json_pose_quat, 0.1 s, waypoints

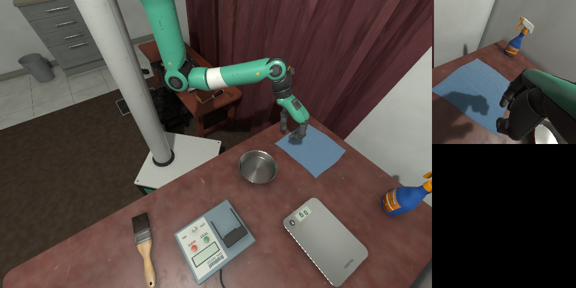R 582 -64 388, -1 1 -100, 80 -60 -1, 25, tips 22 36 152, 30 81 153, 6 83 153. Camera 391 -625 989, -13 58 -81, 98 21 0
{"arm": {"position": [0.582, -0.064, 0.388], "rotation": [0.007, -0.893, -0.449, 0.000], "gripper": 0.025, "thumb": [0.022, 0.036, 0.152], "index": [0.030, 0.081, 0.153], "middle": [0.006, 0.083, 0.153]}}

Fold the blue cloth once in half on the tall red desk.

{"arm": {"position": [0.585, -0.086, 0.374], "rotation": [-0.002, -0.904, -0.428, -0.002], "gripper": 0.036, "thumb": [0.021, 0.030, 0.153], "index": [0.030, 0.086, 0.154], "middle": [0.006, 0.087, 0.154]}}
